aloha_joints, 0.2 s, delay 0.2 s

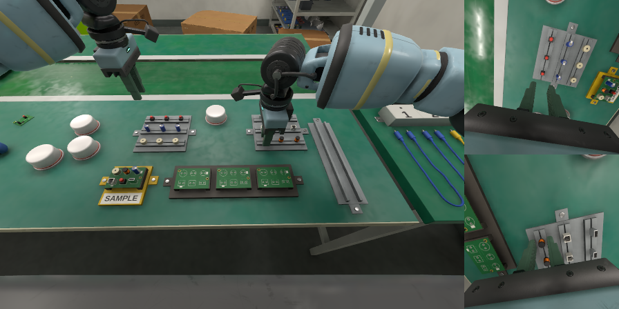R joints 130 24 -97 91 -86 85 -25, 555 -96 29, 0 0 -100, 100 1 0, 23. L joints 130 33 -82 68 89 -101 -54, 648 258 114, 0 0 -100, -100 -1 0, 23. Torso joints 258. Base. Head 0 54. Camera 231 0 398, 58 0 -81, 0 -100 0
[2.262, 0.573, -1.428, 1.185, 1.551, -1.754, -0.945, 0.21, 2.276, 0.427, -1.700, 1.587, -1.502, 1.476, -0.432, 0.21, 0.258, 0.000, 0.000, 0.000, -0.001, 0.948]

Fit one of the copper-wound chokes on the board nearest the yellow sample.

[2.262, 0.573, -1.428, 1.185, 1.551, -1.754, -0.944, 0.21, 2.276, 0.426, -1.699, 1.582, -1.498, 1.479, -0.436, 0.08, 0.258, 0.000, 0.000, 0.000, -0.001, 0.948]
